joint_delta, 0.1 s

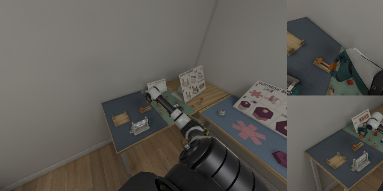R joints 14 44 92 35 -68 14, 501 -499 155, 1 -1 -100, 98 -21 1, 12, tips 15 29 123, 16 67 124, 6 45 63, -10 42 56, -22 42 51. Torso joints 420. Base. Head -41 39. Camera 59 -62 731, 58 -50 -64, -65 -76 0

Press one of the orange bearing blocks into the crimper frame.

R401530628487490601488t505539481i506461480m500500500r500500500l500500500 B500500500 E501500
